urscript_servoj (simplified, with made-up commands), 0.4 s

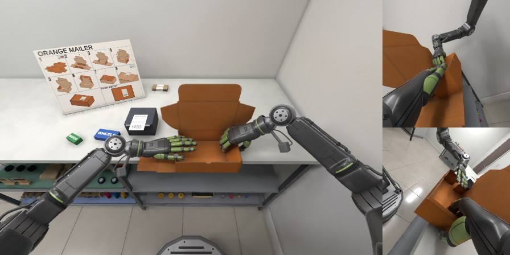R joints 43 46 -44 97 92 -74 -58, 453 -164 825, 7 8 -99, -1 100 8, 34, tips 16 26 123, 21 76 125, 4 75 125, -12 73 122, -27 74 109. L joints 24 39 -37 99 103 -54 -58, 415 61 806, -1 -54 -84, -22 82 -52, 29, tips 56 -104 74, 26 -142 99, 4 -153 102, -17 -145 97, -40 -123 85. Torso joints 368. Base. Head 0 47. Camera 100 0 1337, 68 0 -73, 0 -100 0
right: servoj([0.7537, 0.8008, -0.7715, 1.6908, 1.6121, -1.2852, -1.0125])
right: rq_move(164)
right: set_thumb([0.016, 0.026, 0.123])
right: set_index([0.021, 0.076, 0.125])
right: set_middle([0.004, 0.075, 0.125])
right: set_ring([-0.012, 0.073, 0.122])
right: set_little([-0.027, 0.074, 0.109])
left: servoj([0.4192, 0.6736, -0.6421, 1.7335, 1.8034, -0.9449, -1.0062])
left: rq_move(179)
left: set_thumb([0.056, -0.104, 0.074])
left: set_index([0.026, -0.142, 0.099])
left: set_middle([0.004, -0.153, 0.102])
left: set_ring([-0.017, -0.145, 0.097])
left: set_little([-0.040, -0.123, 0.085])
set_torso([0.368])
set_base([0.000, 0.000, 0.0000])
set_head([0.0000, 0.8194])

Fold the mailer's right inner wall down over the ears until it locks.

right: servoj([0.7119, 0.8114, -0.7230, 1.6532, 1.7024, -1.2675, -1.0946])
right: rq_move(204)
right: set_thumb([0.016, 0.035, 0.122])
right: set_index([0.021, 0.068, 0.125])
right: set_middle([0.004, 0.067, 0.124])
right: set_ring([-0.012, 0.070, 0.122])
right: set_little([-0.027, 0.069, 0.109])
left: servoj([0.4230, 0.6707, -0.6570, 1.7184, 1.7938, -0.9555, -0.9908])
left: rq_move(177)
left: set_thumb([0.054, -0.104, 0.075])
left: set_index([0.027, -0.144, 0.096])
left: set_ring([-0.018, -0.145, 0.098])
left: set_little([-0.039, -0.117, 0.092])
set_base([0.000, 0.000, 0.0002])
